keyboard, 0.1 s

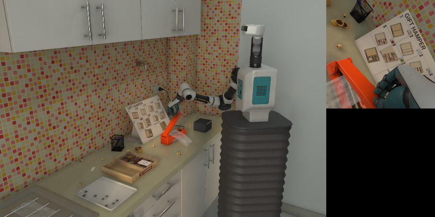R 73 661 1997, 16 97 19, -97 12 20, 4, tips 15 38 124, 21 56 126, 4 58 126, -12 57 122, -28 58 109. Base. Camera 860, -1 29 96, 100 2 0

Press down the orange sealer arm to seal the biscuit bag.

> a9 r8 s11 i1 l2
